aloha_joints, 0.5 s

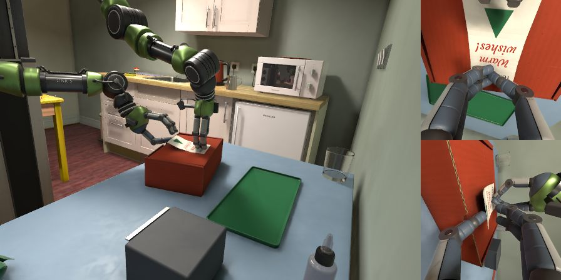R joints -40 -5 93 -23 -66 47, 538 1 119, 95 -2 -31, 31 -1 95, 14, tips 0 -16 145, 12 16 147, -12 15 146. L joints -26 46 32 -31 -92 -63, 644 -3 105, 0 -11 -99, 3 99 -11, 0, tips 0 3 144, 12 -4 146, -12 -3 146. Torso joints 788. Base. Camera 807 -713 358, -18 93 -31, 97 21 7
[-0.449, 0.801, 0.556, -0.535, -1.612, -1.100, 0.00, 0.000, 0.003, 0.144, 0.012, -0.004, 0.146, -0.012, -0.003, 0.146, -0.705, -0.079, 1.627, -0.398, -1.144, 0.820, 0.11, 0.000, -0.016, 0.145, 0.012, 0.016, 0.147, -0.012, 0.015, 0.146, 0.788, 0.000, 0.000, 0.000]

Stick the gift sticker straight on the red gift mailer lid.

[-0.456, 0.720, 0.740, -0.537, -1.708, -1.150, 0.00, 0.000, -0.002, 0.142, 0.012, 0.001, 0.144, -0.012, 0.002, 0.144, -0.747, -0.140, 1.700, -0.413, -1.172, 0.857, 0.19, 0.000, -0.025, 0.146, 0.012, 0.024, 0.147, -0.012, 0.024, 0.147, 0.788, 0.000, 0.000, 0.000]
